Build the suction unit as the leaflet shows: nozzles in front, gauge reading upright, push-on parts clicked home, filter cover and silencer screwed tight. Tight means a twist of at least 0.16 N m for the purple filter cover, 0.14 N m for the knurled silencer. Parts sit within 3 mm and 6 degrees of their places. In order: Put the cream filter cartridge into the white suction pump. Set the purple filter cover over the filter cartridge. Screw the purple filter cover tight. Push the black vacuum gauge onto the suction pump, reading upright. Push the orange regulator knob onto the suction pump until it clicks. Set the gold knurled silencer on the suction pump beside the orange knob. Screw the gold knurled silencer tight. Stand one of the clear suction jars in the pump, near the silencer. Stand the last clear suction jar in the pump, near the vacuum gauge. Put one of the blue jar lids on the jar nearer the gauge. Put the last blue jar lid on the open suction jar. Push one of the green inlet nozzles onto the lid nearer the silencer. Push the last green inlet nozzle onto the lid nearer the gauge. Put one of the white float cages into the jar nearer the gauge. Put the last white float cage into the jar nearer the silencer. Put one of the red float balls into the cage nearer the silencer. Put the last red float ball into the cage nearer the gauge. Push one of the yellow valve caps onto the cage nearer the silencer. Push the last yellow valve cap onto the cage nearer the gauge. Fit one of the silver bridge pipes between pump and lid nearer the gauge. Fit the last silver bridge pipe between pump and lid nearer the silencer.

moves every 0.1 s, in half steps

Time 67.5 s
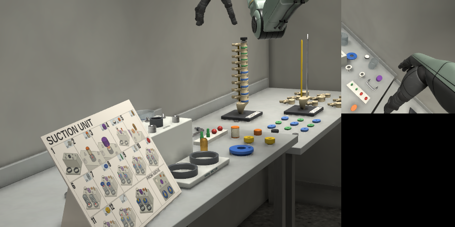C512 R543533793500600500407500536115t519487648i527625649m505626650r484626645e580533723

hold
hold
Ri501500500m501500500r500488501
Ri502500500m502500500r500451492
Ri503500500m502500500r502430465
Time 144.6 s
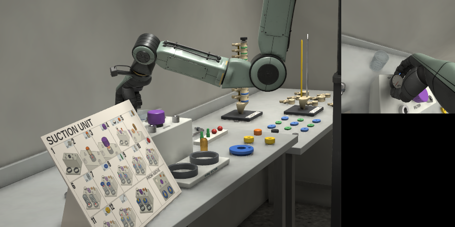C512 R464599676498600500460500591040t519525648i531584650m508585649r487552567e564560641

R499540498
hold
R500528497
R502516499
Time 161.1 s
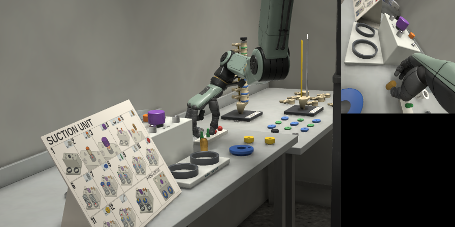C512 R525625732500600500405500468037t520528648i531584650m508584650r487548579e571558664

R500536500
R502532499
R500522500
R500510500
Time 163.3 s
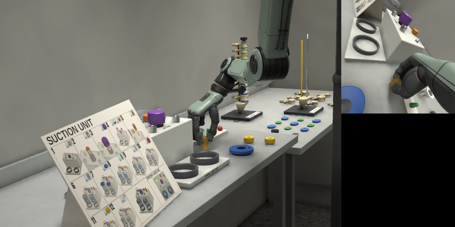C512 R525629732500600500405500468017t520536648i531572650m508573650r487549574e571558665

R497426500m500490496r500500497
R493406498500498500500t502518495i498490497r500501497
R486394493t502521493i498490496m499489495r500501497
R478392490t502523492i498488496m499488494r500501497
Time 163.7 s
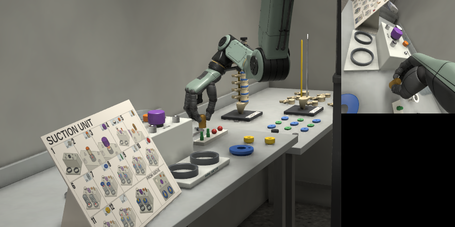C512 R523608731500600501406500467016t520536648i531571650m508572650r487549570e571558663

R463398484497498500500r500501497
R448408479
R429432469498498501500r500502498
R412456459
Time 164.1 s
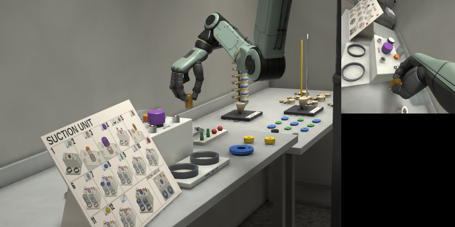C512 R512591727500600500406500466016t520537648i531571650m508572649r486551568e567557664

R406476454
R408492457498498501500
R427506467
R452512481
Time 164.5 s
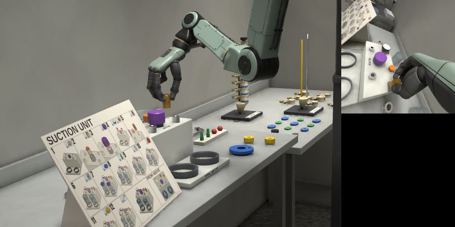C512 R492589717501600500406500465016t520537648i531571650m508572649r486552567e562557663

R477510491
hold
hold
hold
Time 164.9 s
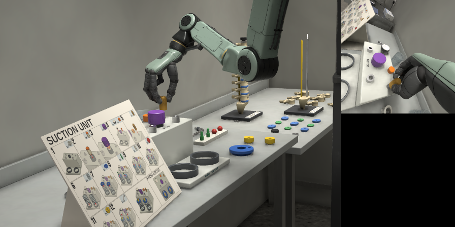C512 R490590716500600500406500465016t520537648i531571650m508572649r486552567e561557663

R500506497500500503500
R500514497498500504500
R502514499
R500510500
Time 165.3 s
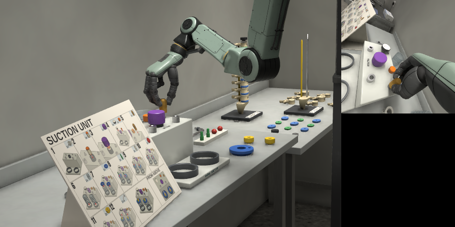C512 R490593716498600499406498465016t520537648i531571650m508572649r486552567e562557662

R500508500
R500508500
R500508500
R500508500
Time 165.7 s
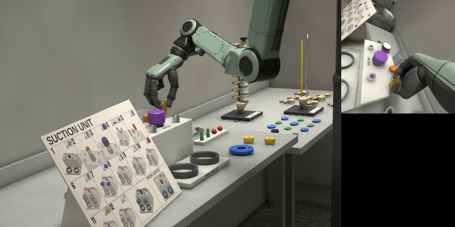C512 R490595716498600499406498465016t520537648i531571650m508572649r486552567e563557661

R500506500
R500504500
R500502500
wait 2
R500502500500502500500
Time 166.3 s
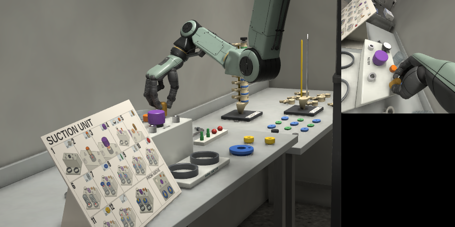C512 R490595716498600499406498465016t520537648i531571650m508572649r486552567e563558661

R500502500500510500500t500523493
R500502500500538500500
R500502500499566498500
R501502502497576500500
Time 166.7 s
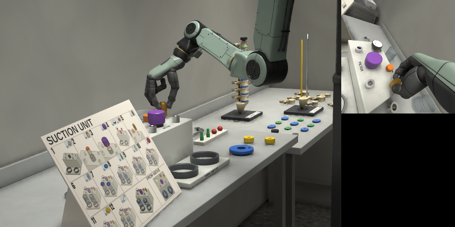C512 R490595716498600498400498499016t519537648i531571650m508572649r486552567e567559654

R500504503498574501500
R500502503500570500500
R500502503500566500500
R500502503500562500500
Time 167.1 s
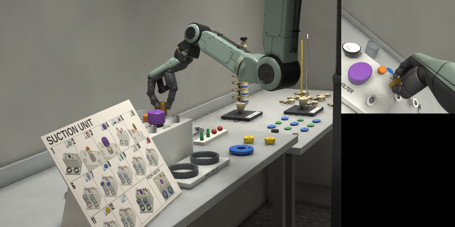C512 R490595716498600498410499544016t519537648i531571650m508572649r486552567e573561644

R501502502500560500500
R501502502500560500500
R501502502499560498500
R503502503499560498500
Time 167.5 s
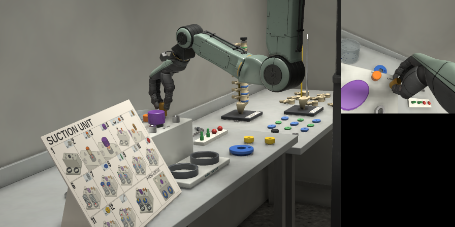C512 R490595716497600498443500582016t519537648i531571650m508572649r486552567e575561640

R503502503499560498500t503523492
R501502502499560498500
R501502502499562498500
R503502503499568498500
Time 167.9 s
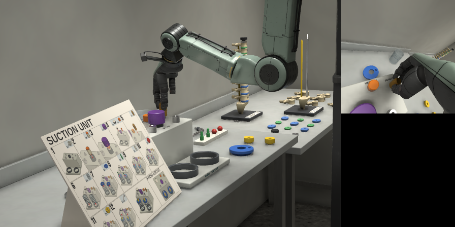C512 R490595716497600499488501599016t520536648i531571650m508572649r486552567e571561642

R501502502497572497500
R501504502497576497500
R503504503496584498500
R503502500496574498500
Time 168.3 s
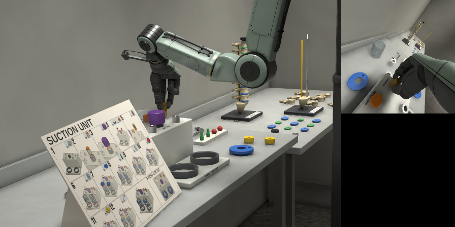C512 R490595716497600499540502592016t520536648i531570650m508571649r486552567e558559649

R501502502497540497500
hold
R503502500
hold
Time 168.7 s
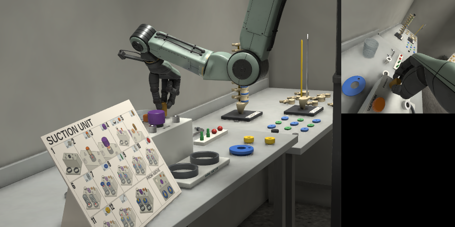C512 R490595716498600500555502583016t520536648i531570650m507571649r486552567e553557651

R500500500500500500500
hold
hold
hold
R501502502498496501500t501517495i498492497m500493497
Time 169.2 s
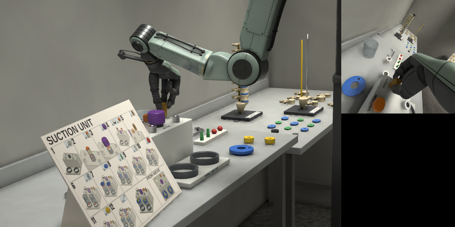C512 R490595716498600500556501583016t520536648i531570650m507571649r486552567e553557651

R501502502497492500500t500505499i499498499m500498499
R503502500499480498500t500499500i500501500m500501500
R500502500500466500500
R500502500501446502500t499500500i500501500m500501500
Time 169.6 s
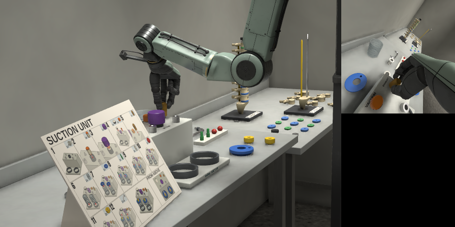C512 R490595717498600499542502591020t520533649i531572650m507572649r486552567e557558649

R502502499501428502500t499500500i500501500m500501500
R502500499503422503500t499498500i500503500m500504500
R499500498503426503500t500497499i500504500m500504500
R499500498503432503500
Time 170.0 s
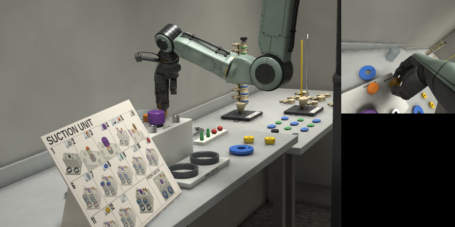C512 R490596716498600498488501599025t519531648i531575650m507576649r486552567e570561644

R497500500503434503500t500499500m500502500r500499502
R498498501503438503500t500502500i500503500m500502500r500498506
R500498500501440502500t500503501m500502501
R500500500501442502500r500499507
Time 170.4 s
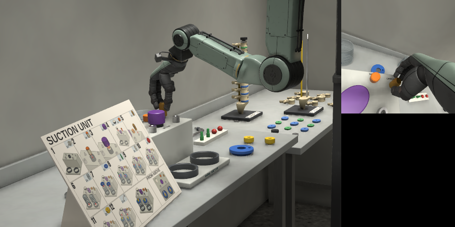C512 R490596716498600499443500582027t520532648i531578650m508578649r487550572e575561641

R500500500503442503500r500499506
R500500500501442502500m501501500r500499506
R500498500501442502500
R500498500501440502500
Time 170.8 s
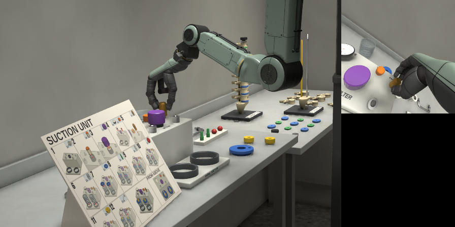C512 R490595716498600499413498549027t520533649i531579650m508579650r487549579e574561642

R500500500501436502500
R500500500500432500500
R500502500500428500500
R500500500502424499500
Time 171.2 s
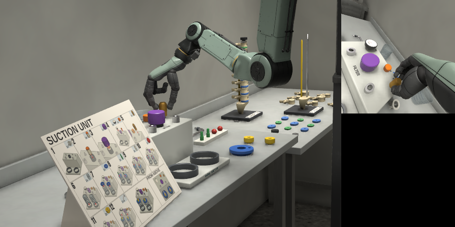C512 R490596716497600499400498507027t520533649i531579650m509580650r487549580e568560652

R500500500502420499500
R500500500500412500500
R500500500500410500500
R500500500500436500500
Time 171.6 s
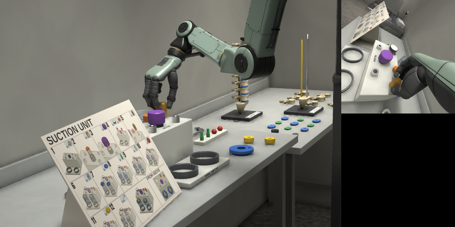C512 R490596716497600499416497446027t520533649i531579650m509580650r487549580e558555668

R500500500499472498500
hold
hold
R502500499
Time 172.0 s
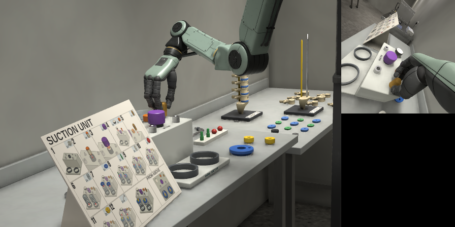C512 R490595716497600498429497429027t520533649i531579650m509580650r487549580e556554671

hold
hold
hold
R502500499
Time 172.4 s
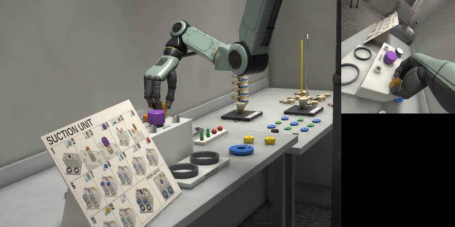C512 R490596716498600498429497430027t520533649i531579650m509580650r487549580e556554671

hold
hold
hold
R500500500500504500500t500503500i500498500m500497500
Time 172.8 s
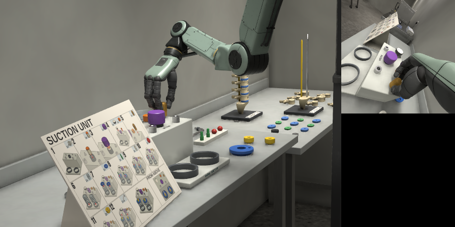C512 R490596716498600498429497430027t520533649i531579650m509580650r487549580e556554671

R500500500500512500500t500506500i500495500m500495500
R500500500500544500500t500505500m500495500
R500500500499576498500t500506498i499499499m500499499
R502500499499586498500t502517495i499495498m499495497r500500497
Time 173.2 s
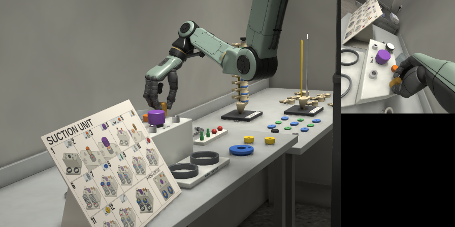C512 R491596716498600498407498463020t518537649i531575649m508576649r487549580e561557664

R500500497500586500500r500500496
R499500498500582500500t504522492i499490497m499491496
R497498500498574501500t505532487i498485495m499487494r500500497
R497498500498568501500t505530488r500500497
